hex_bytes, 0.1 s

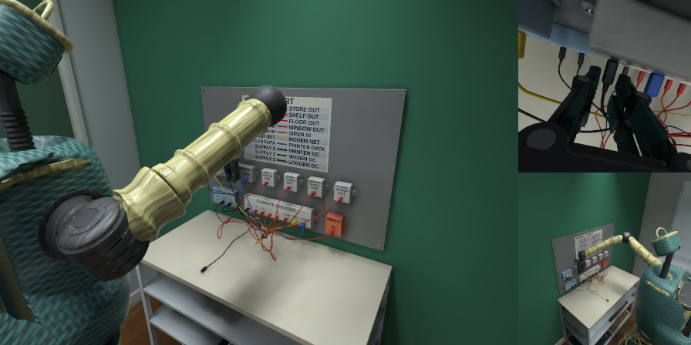R -135 485 1305, 11 98 17, 84 0 -54, 22. Camera 766, -1 34 94, 100 2 0

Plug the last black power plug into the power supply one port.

79F8007AB800800800CDA
